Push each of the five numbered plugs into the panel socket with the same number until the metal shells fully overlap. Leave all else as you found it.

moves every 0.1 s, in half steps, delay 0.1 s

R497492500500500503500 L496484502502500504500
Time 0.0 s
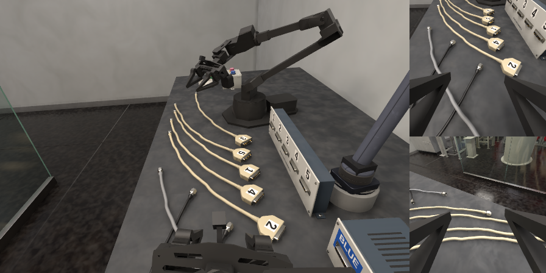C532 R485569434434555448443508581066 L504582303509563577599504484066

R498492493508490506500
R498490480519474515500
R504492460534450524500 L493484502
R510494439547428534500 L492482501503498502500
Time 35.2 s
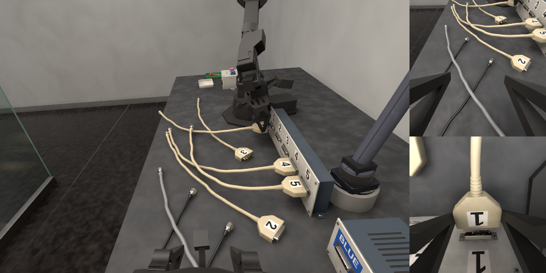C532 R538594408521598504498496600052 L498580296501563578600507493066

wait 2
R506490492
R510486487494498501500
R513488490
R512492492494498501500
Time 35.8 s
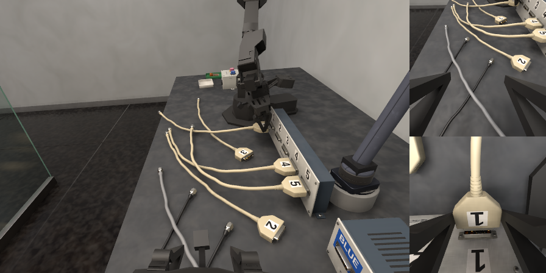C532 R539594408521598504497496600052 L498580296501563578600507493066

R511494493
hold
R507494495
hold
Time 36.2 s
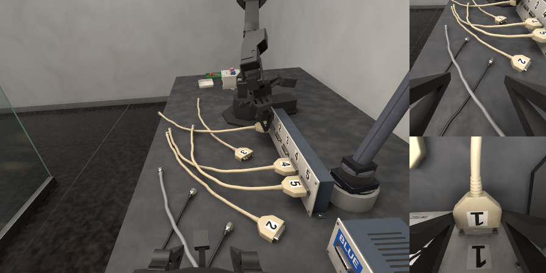C532 R540594408521598504497497600052 L498580296501563578600507493066

hold
R514494496498498496500
R524494496498498493500
R537492499500504490500
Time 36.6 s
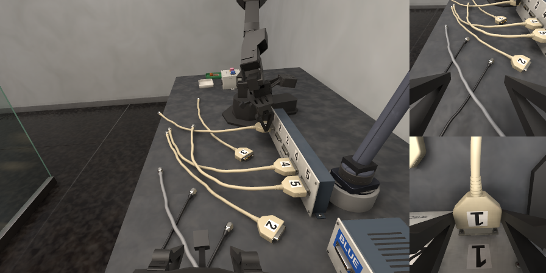C532 R541594408521598504497497600052 L498580296501563578600507493066

R550492501500508487500
R553492501500490487500
R554492497497468488500
R552492498497480488500
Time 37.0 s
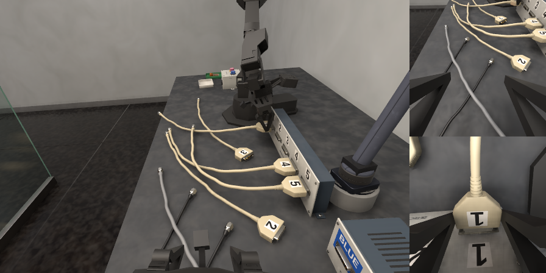C532 R541594408521598504500496600052 L498580296501563578600507493066

R551492500500502487500
R553492501500500487500
R553492501499484489500
R554492499497480488500
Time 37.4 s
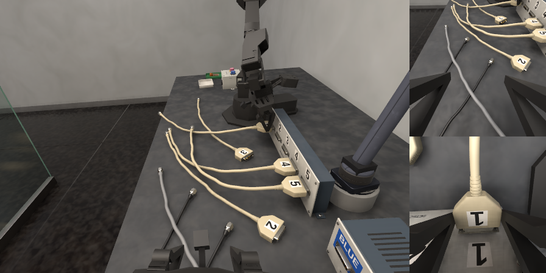C532 R541594408521598504498496600052 L498580296501563578600507493066

R553492501499486489500
R550492501500492487500
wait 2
R550492501500482487500
R551490500498476486500
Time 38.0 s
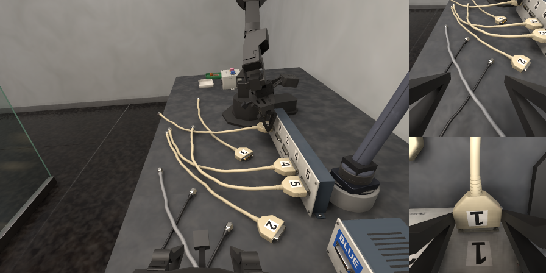C532 R542594408521598504496497600052 L498580296501563578600507493066

R550490501500492487500
R550490501500510487500
R550490501499500489500
R550490501497484488500
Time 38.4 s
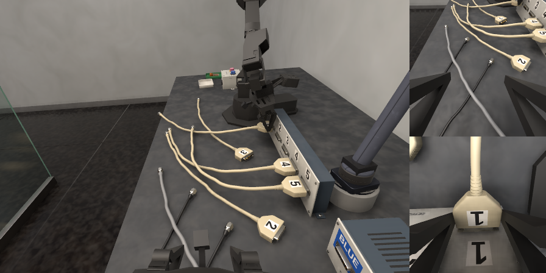C532 R542594408522598504499496600052 L498580296501563578600507493066

R548490500497482488500
R548490500497488488500
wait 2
R522490497498494493500
R501490496496496499510
R495492496497498500500
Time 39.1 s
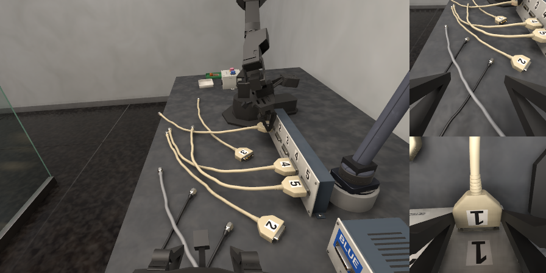C532 R542594408522598504498497600052 L498580296501563578600507493066

R494492495
hold
hold
R498492493
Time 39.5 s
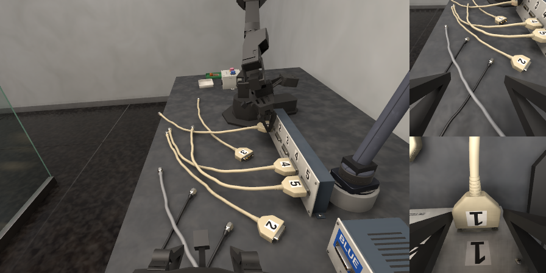C532 R542593408522598504498497600062 L498580296501563578600507493066

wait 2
R489470489494504501504
R480448484493512499500
R469436475491524498500
R462440467492536494500
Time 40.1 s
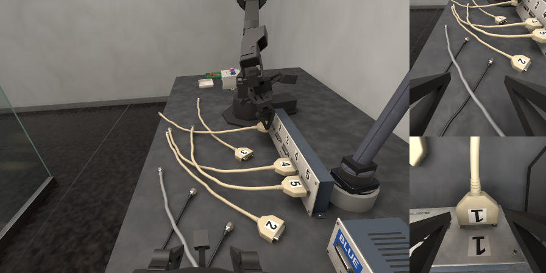C532 R540590408522597502501497600066 L498580296501563578600507493066

R460458461492542494500
R459476455492546491500
R459494452492546491500
R459506449492546491500
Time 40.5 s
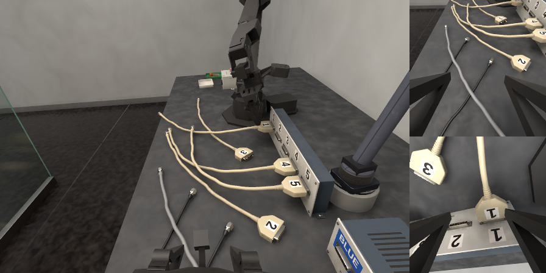C532 R533585402526596494527499596066 L498580296501563578600507493066

R457512448492546494500
R456516450492544494500
R456516450492544494500
R456516450491546493500
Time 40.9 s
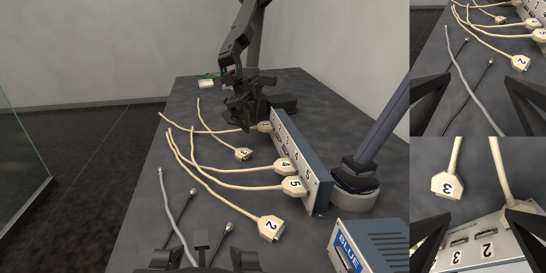C532 R527588396528595485550499587066 L498580296501563578600507493066

R459514449491546493500
R460516453489546494500
R469516462492540494500
R477516474497534495500
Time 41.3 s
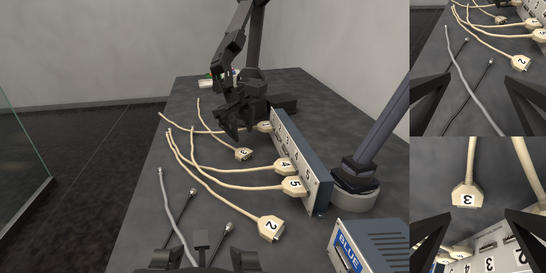C532 R522592390527593476568499574066 L498580296501563578600507493066

R488512486498526496500
R495510491498518496500
hold
R498502496498506499500
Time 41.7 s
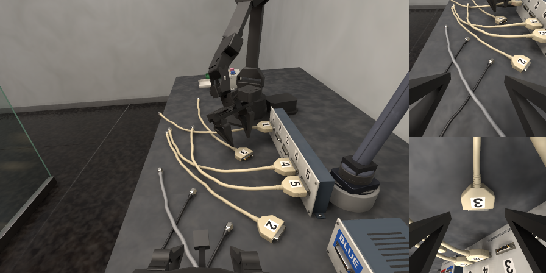C532 R520594388526592472577498564066 L498579296501563578600507493066

hold
hold
R505510494497500500500
R510520490497498500500
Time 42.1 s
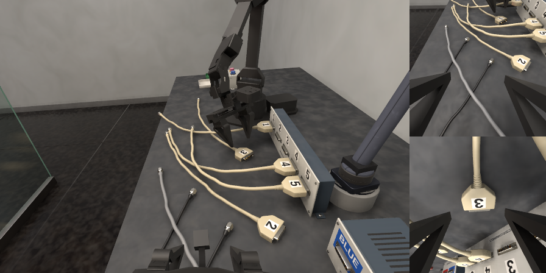C532 R520594388526592471578498563066 L498579296501563578600507493066

R514532486
R517538485
R513538487
R510532490499500502500
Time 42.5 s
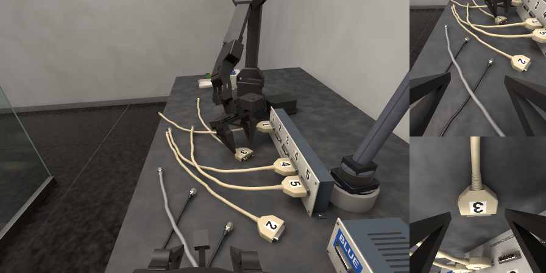C532 R522600386526592471577498564066 L498579296501563578600507493066

R506524492
R505516494
hold
hold
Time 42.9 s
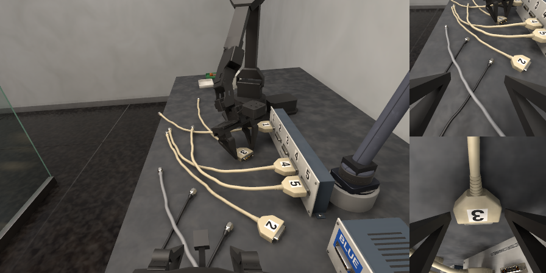C532 R523603385525592471577499564066 L498579296501563578600507493066

hold
R501500498498500499476
hold
hold
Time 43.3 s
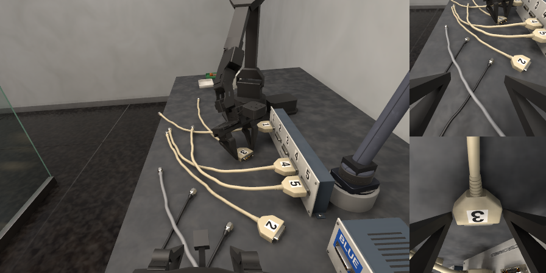C532 R523604385526592471577499564054 L498579296501563578600507493066

hold
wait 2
R499474492498490503500
R501454486496480502500
R506444477496466502500
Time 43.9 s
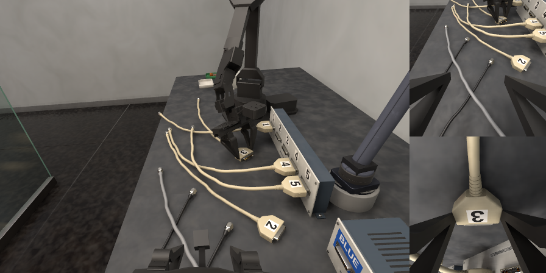C532 R524603385527592472576498565052 L498579296501563578600507493066

R512446472496458502500
R519458469498452503500
R522466469499450502500
R523476467499448502500
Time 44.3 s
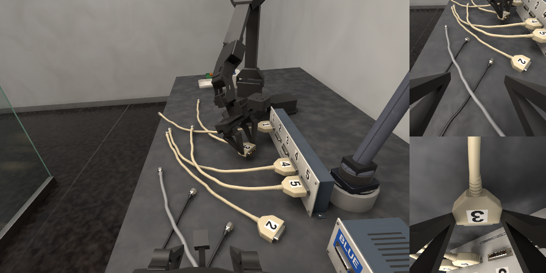C532 R526596382532592479559498581052 L498579296501563578600507493066

R523482467499448502500
R526482467499450502500
R528482468499450502500
R532482469497450500500
